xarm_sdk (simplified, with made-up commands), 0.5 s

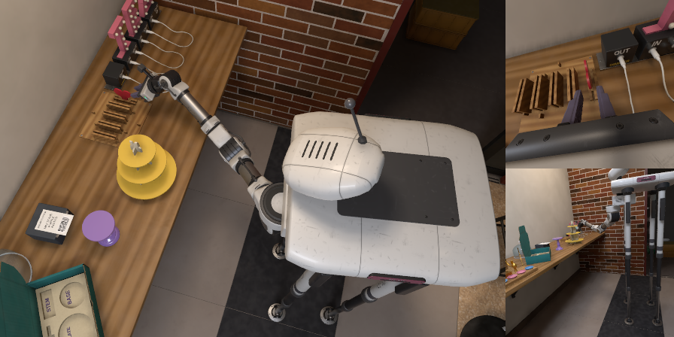R 846 -538 918, 75 -14 -64, -18 -98 0, 26. Base. Camera 339 424 2317, 0 -43 -90, -99 -9 5
arm.set_servo_cartesian([846.3, -537.8, 918.0, -179.9, -50.0, -10.7])
arm.set_gripper_position(202)
base.move(0.0, 0.0, 0.0)

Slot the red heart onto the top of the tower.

arm.set_servo_cartesian([873.3, -543.2, 895.1, -178.8, -49.9, -11.4])
base.move(0.0, -0.1, 0.0)
